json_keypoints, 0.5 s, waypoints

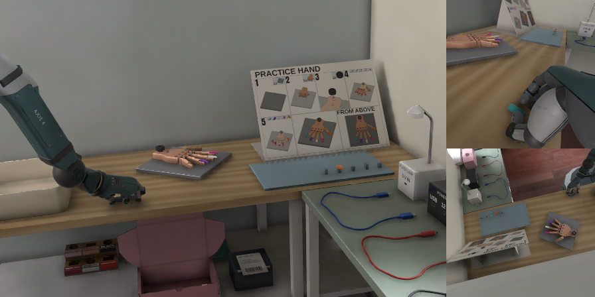R 542 420 3, 2 59 -81, 100 2 4, 8, tips 17 31 106, 18 63 108, 7 44 74. Base. Camera 588 -939 591, 16 93 -32, 98 -19 -6
{"arm": {"points": [538.7, 348.8, 99.8, 527.7, 419.6, 2.5, 555.6, 420.1, 3.7], "thumb": [17.2, 30.7, 106.1], "index": [17.7, 63.4, 107.8], "middle": [6.7, 43.8, 73.7]}, "base": [0.0, 0.0, 0.000]}

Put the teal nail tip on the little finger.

{"arm": {"points": [539.8, 356.6, 95.1, 528.2, 428.3, -1.4, 556.0, 428.8, -0.4], "thumb": [17.3, 30.2, 106.9], "index": [17.6, 62.9, 107.8], "middle": [6.6, 44.0, 73.1]}}
